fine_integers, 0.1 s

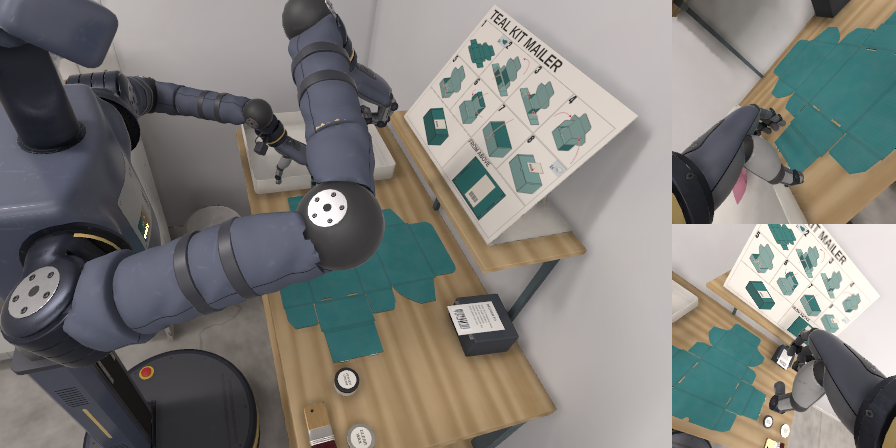R 508 44 488, 0 0 -100, 100 0 0, 28, tips 16 17 107, 16 77 107, 6 44 74, -10 41 66, -21 39 60. L 457 318 131, -3 1 -100, -96 26 3, 80, tips 15 0 125, 21 -94 125, 4 -94 125, -12 -95 122, -28 -94 107. Base. Camera 258 -550 920, 24 64 -73, 96 -27 9
50773,4419,48802,22217,22207,-11,2841,1636,1706,10651,1600,7730,10727,602,4362,7400,-972,4054,6615,-2143,3918,5952,45729,31799,13059,18974,-24809,-412,7969,1513,45,12463,2080,-9440,12546,410,-9407,12501,-1246,-9482,12157,-2762,-9425,10733,0,0,0

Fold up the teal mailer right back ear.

50791,4389,48782,22215,22218,-9,2836,1625,1673,10633,1604,7695,10758,601,4360,7385,-974,4058,6622,-2125,3917,5960,47374,27845,12206,17507,-25490,-206,7998,1520,59,12461,2077,-9455,12544,411,-9395,12497,-1249,-9468,12158,-2792,-9583,10711,1,0,-4
